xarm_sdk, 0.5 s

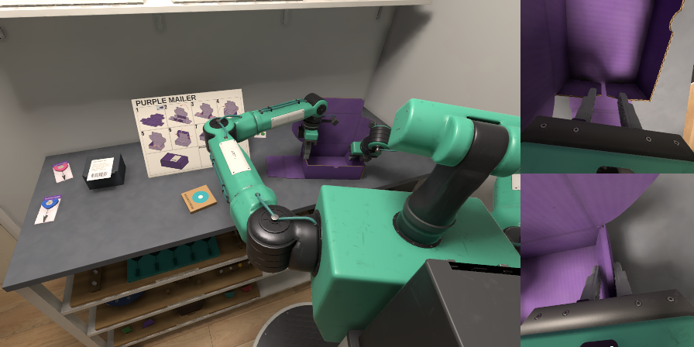R 662 -92 46, 52 8 -85, 10 -99 -4, 21. L 624 123 80, -7 0 -100, -100 -3 7, 36. Base. Camera -259 271 747, 74 3 -67, 8 -100 4
right.set_servo_cartesian([662.1, -91.7, 45.7, -177.5, -31.6, 4.5])
right.set_gripper_position(164)
left.set_servo_cartesian([624.3, 123.2, 79.6, 176.1, -0.1, -88.3])
left.set_gripper_position(277)
base.move(0.0, 0.0, 0.0)

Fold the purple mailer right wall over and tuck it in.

right.set_servo_cartesian([663.7, -98.9, -2.2, -179.3, -29.8, 4.9])
right.set_gripper_position(108)
left.set_servo_cartesian([625.6, 123.1, 68.1, 175.6, 0.0, -88.3])
left.set_gripper_position(288)
